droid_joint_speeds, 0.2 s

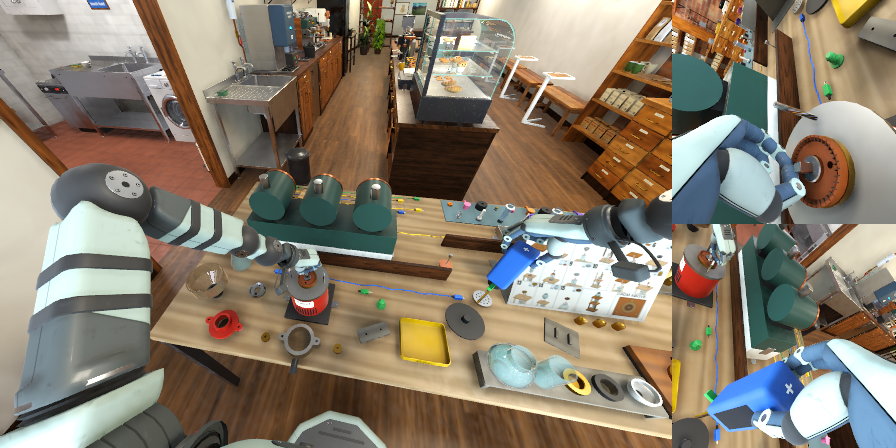R joints 170 50 12 108 28 -37 -76, 470 -300 1202, 1 -1 -100, 70 71 0, 35, tips 13 15 104, 20 64 105, 6 64 105, -8 32 49. L joints 123 29 18 111 -3 8 -80, 510 166 962, 17 12 -98, -57 82 0, 0, tips 16 -33 89, 16 -44 91, 6 -37 55, -9 -35 49. Torso joints 829. Base. Head 10 45. Camera 135 13 1565, 69 12 -71, 17 -98 0

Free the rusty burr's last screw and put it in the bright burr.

[0.01, 0.00, 0.00, 0.00, 0.00, 0.00, 0.00, 0.75, 0.000, 0.000, 0.000, 0.000, 0.000, 0.000, 0.000, 0.000, 0.000, 0.000, 0.000, 0.000, 0.00, 0.00, 0.00, 0.01, 0.00, 0.00, 0.00, 1.00, 0.000, 0.000, 0.000, 0.000, 0.000, 0.000, 0.000, 0.001, 0.006, 0.000, 0.001, 0.006, 0.000, 0.000, 0.000, 0.00, 0.00, 0.00]
